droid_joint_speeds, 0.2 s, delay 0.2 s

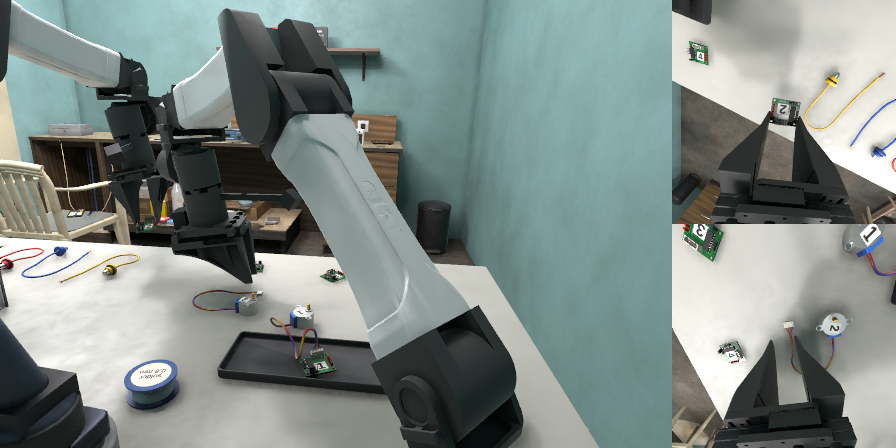R joints 52 47 60 76 98 -48, 363 -4 835, 7 -13 -99, -98 -18 -4, 28. L joints 4 31 74 74 77 23, 426 217 888, -1 -22 -98, -32 93 -21, 34. Camera -183 -252 1092, 94 19 -29, 21 -98 2

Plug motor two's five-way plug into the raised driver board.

[0.00, 0.00, 0.03, -0.01, 0.00, 0.00, 0.63, 0.00, 0.00, 0.00, 0.00, 0.00, 0.00, 0.68]
